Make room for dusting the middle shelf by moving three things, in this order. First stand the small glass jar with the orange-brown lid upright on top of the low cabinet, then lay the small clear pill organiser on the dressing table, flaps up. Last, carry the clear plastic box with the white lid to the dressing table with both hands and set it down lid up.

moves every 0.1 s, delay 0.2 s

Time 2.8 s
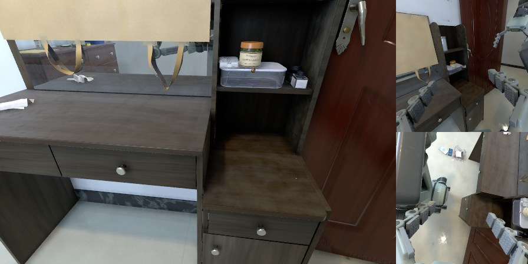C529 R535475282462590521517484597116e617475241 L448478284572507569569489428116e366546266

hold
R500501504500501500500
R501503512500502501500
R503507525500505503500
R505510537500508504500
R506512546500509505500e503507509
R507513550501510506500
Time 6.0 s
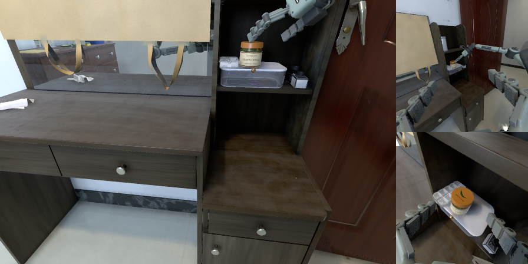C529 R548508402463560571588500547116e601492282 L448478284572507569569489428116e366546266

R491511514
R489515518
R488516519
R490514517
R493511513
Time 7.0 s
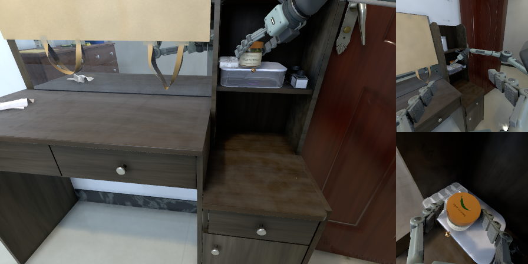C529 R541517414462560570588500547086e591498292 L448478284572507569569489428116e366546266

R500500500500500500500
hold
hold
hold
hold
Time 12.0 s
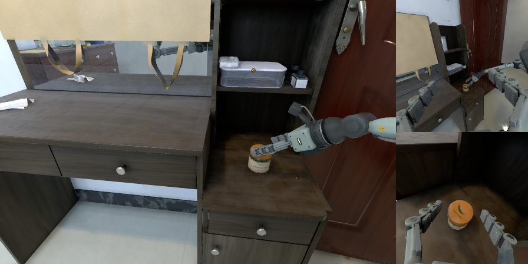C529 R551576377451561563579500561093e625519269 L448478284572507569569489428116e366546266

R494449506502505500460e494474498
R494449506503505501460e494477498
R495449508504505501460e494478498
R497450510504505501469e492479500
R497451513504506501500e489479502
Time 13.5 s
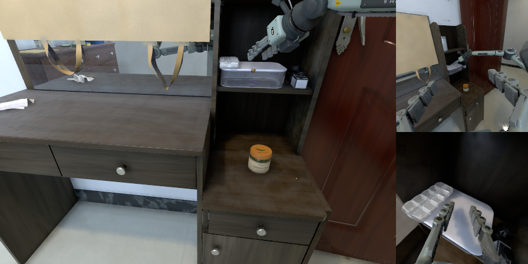C529 R548521419481551584597500522040e593496289 L448478284572507569569489429116e366546266

R502505507
R501502502
hold
hold
R500501500
hold
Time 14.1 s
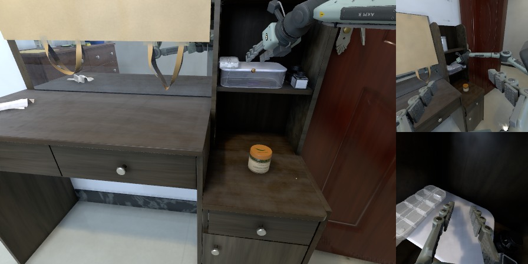C529 R549523424482549585598500520040e591498292 L448478284572507569569489428116e366546266

R500501500
R500502500
hold
R500502500
R500502500
R500502500
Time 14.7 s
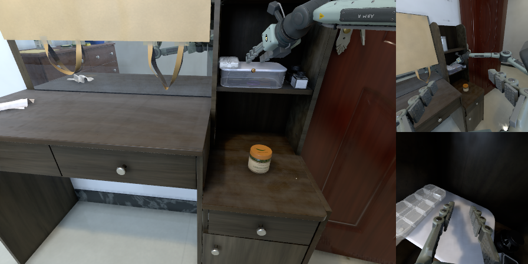C529 R549523424482549585598500520040e591498292 L448478284572507569569489428116e366546266

R500501497
R500502492
R500502487
R501503484499500500500
R501503483
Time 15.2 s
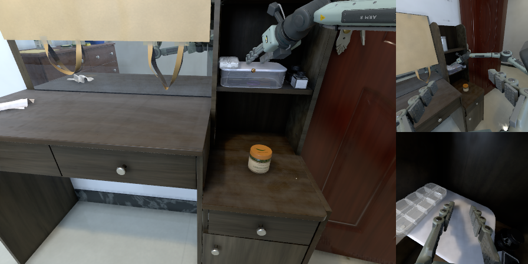C529 R549524421482549586598500520040e593496290 L448478284572507569569489428116e366546266

R501503485
R500504490
R500504495
hold
hold
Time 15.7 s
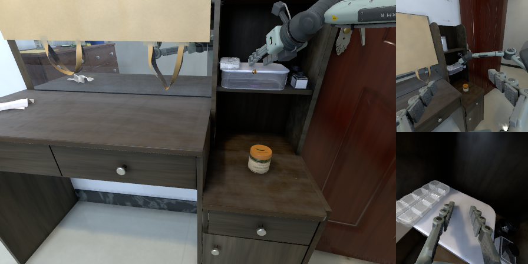C529 R549524414482548586598500520040e598494285 L448478284573507568569489428116e366546266

hold
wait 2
R500503498
R499503494
R499503490
R499504489
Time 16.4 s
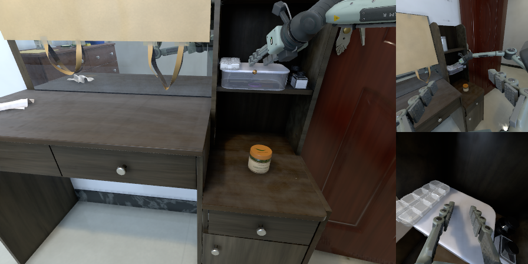C529 R549524413482549586598500520040e599493285 L448478284572507569569489428116e366546266

R500504492
R500504496
hold
hold
R498495498498501500500
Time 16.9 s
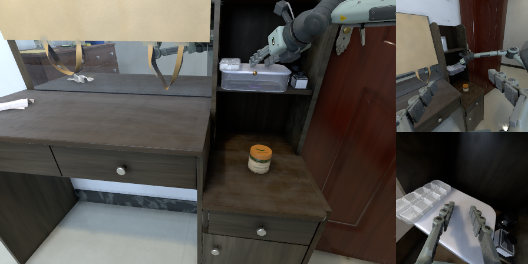C529 R549524409482548586598500520040e601492282 L448478284572507569569489428116e366546266

R495489495496502499540
R487481491492505499540
R480478486488508498540
R476480484486510498540
R474486484485511499540
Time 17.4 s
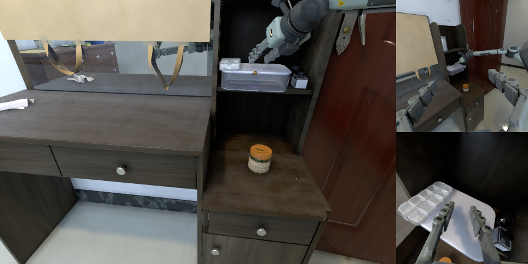C529 R545518406487556582599501515045e594486283 L448478284572507569569489428116e366546266

R474491485485511499500
R474494486485510500500
R473497488485510501500
R473501490486510501500
R477505493489509500500
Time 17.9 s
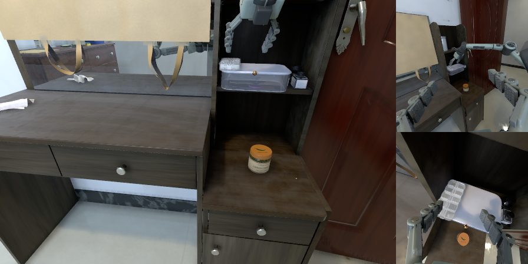C529 R531512397503578563600501495090e571480289 L448478284572507569569489428116e366546266

R484505496492507500500
R492504498496503501500
hold
R501500500500500500500
R500499501
